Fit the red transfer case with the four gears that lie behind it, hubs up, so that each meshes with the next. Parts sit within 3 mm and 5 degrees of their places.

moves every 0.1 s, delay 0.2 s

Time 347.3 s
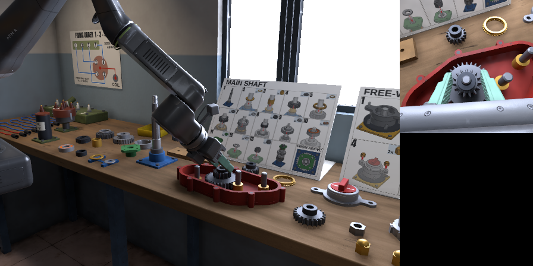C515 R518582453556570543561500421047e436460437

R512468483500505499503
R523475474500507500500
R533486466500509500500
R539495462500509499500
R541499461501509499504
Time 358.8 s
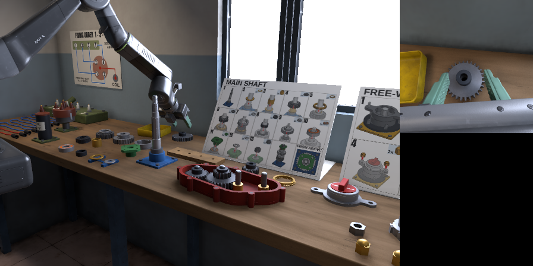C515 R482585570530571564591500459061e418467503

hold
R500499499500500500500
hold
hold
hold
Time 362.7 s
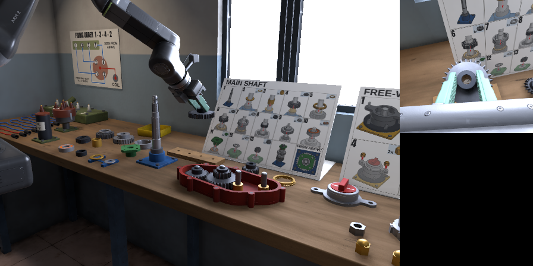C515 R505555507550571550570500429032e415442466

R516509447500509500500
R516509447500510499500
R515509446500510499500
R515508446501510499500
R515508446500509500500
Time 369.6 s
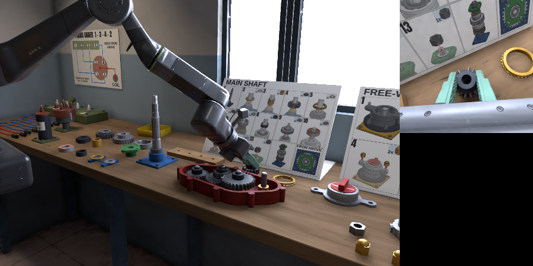C515 R542591479561570538553500415031e446477457

hold
R498494499
R498487498
R499473497
R500463493
R500457484500502500500
R500458472500504500500
R500467460500505500500
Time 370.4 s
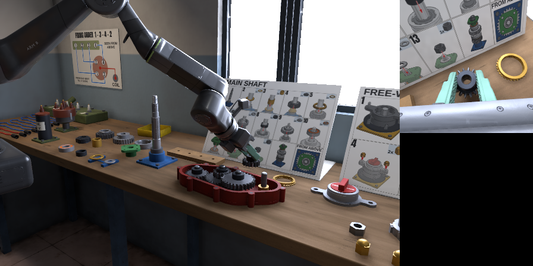C515 R542578475561570537552500415031e441468455

R501479451500506500500
R501491446500507499500
R501498446500508499500
R500503451500507500500
R500506459500506500500
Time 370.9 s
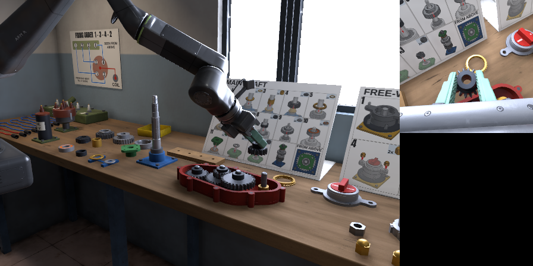C515 R543568452565570531544500410031e437462443

R500506473500504500500
R499506485
R498503494500501499500
hold
R499498500
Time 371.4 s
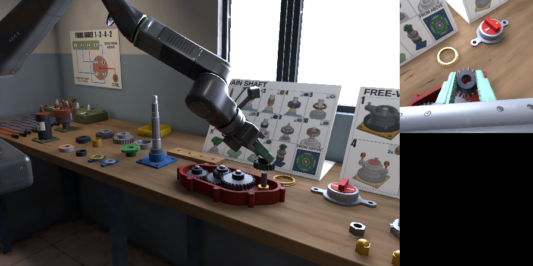C515 R543572436566570526537500407031e439464437

hold
R499499500
R499501500500500500500
R500504501
R500506501
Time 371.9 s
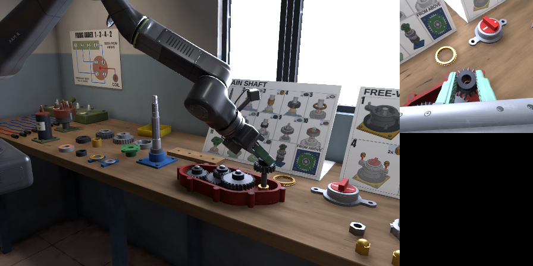C515 R543573436567570526536500407031e439465437

R499507500
R499510499
R499514500
R499514500
R499511500
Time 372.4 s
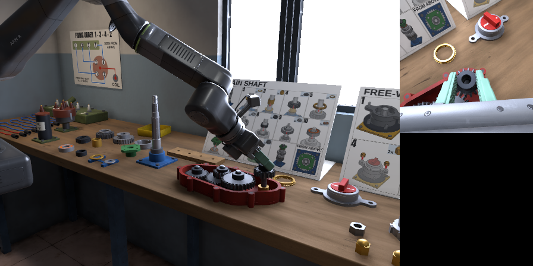C515 R544579436567570526536500407031e441469437

R499509500
R499507500
R499503500
hold
hold
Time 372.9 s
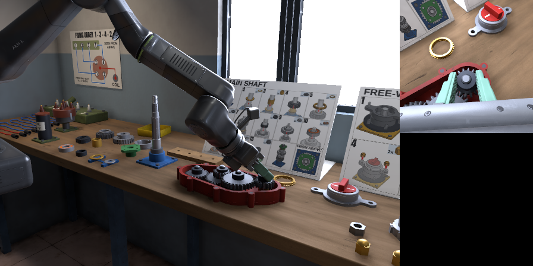C515 R544583436567569526536500407031e443472436

R499498500
hold
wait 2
R499499500500500500515
hold
hold
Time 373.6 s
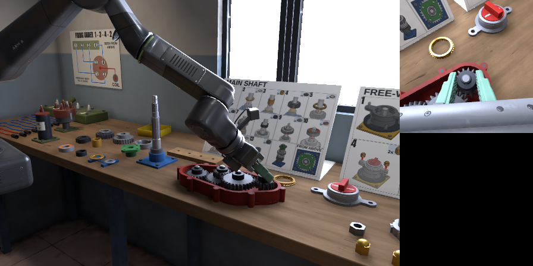C515 R544583436567570526536500407031e443472436

hold
R498498500
R498494500
R497487500499500500504
R495477500
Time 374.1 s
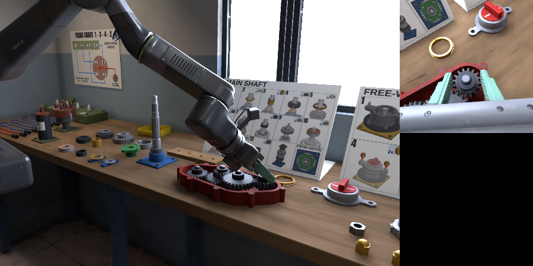C515 R544583436567570526536500407046e443471436

R492467500500500500504
R488459499
R483456500500500500503
R478455501
R477458502
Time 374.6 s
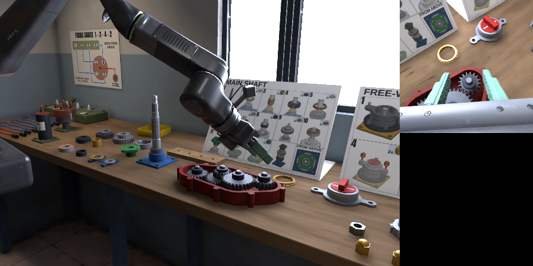C515 R539565436567570526536500407057e434458437

R479465502
R483473502500500500503
R488482501
R492489500
hold
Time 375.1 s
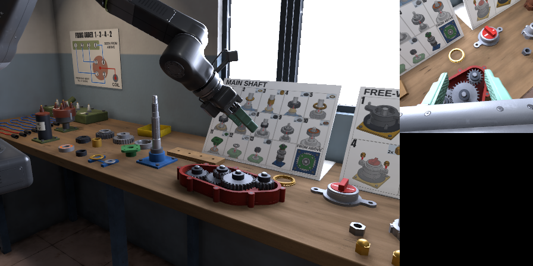C515 R529548437567570525536499407060e422445439

hold
hold
hold
hold
hold
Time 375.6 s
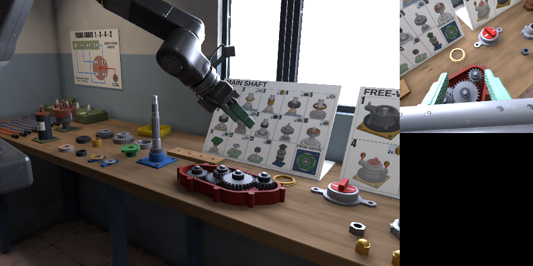C515 R528548437567570525536500407060e421444439

hold
hold
hold
hold
hold
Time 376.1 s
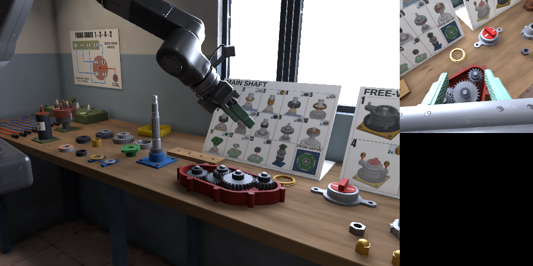C515 R529548437567570525536500407060e421444439

done
